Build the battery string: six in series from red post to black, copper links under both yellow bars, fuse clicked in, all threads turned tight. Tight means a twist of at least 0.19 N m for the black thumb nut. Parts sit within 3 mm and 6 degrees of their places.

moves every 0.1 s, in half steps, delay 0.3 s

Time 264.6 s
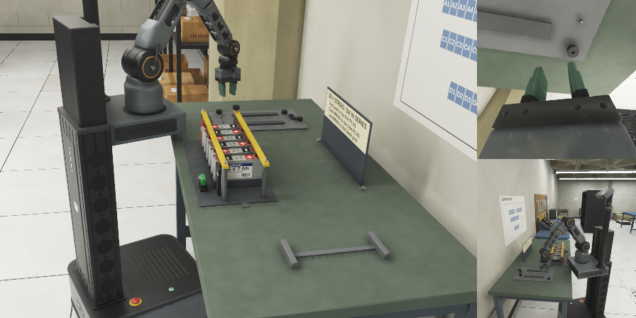C525 R496666765500600500423500436038e456555724

R496520545502464501500
R497510524502480501500
R499504510
R501502502500498500500
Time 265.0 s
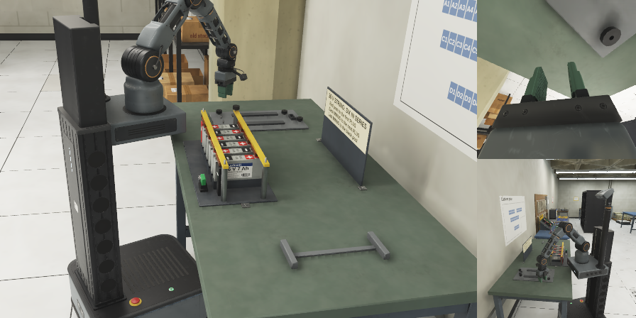C525 R493673781500600500457500410038e458563734

hold
R500500500
hold
hold
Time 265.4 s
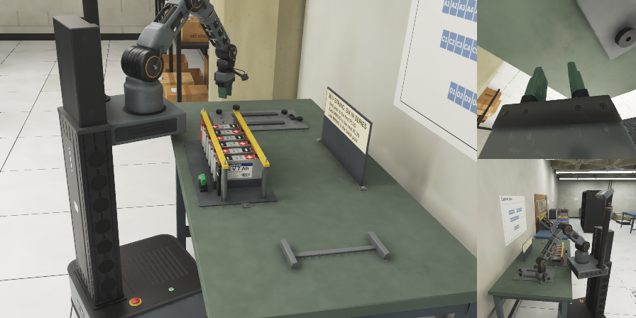C525 R493674783500600500463500407038e458564734

hold
B496500495
B483500482
B467501464
R497498495 B456502450
B453502446
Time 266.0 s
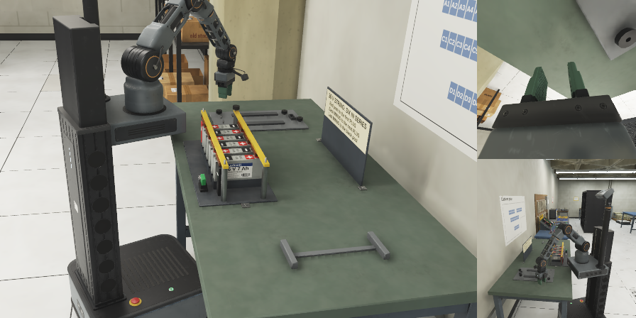C525 R493674782500600500462500408038e456564732

B458502453
B471501468
B487500487
R503502503
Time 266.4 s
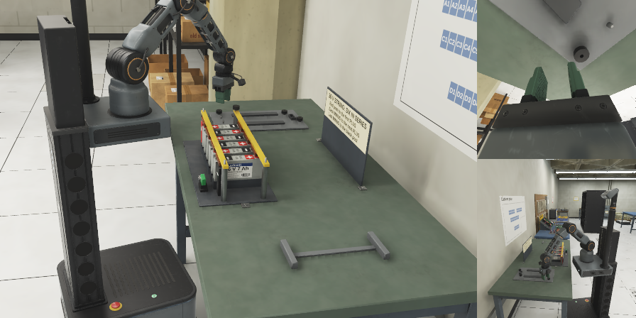C525 R491674761500600500449500414038e448564716

hold
hold
R498498499
hold
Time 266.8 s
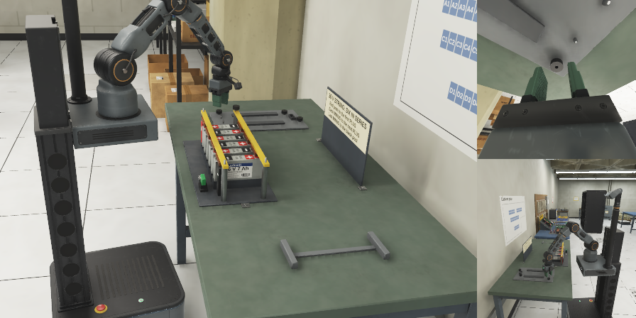C525 R490674755500600500446500416038e446564713

hold
hold
R498504499
R496508501
